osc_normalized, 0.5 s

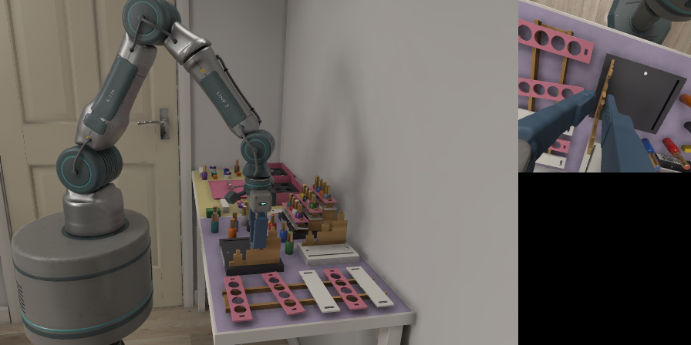R 355 -315 861, 1 -1 -100, 37 93 -1, 16. Base. Camera -150 -1065 1305, 54 80 -28, 83 -55 3

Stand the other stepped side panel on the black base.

[0.411, -0.008, 0.431, 0.006, 0.008, 0.000, 0.51, 0.000, 0.000, 0.000]
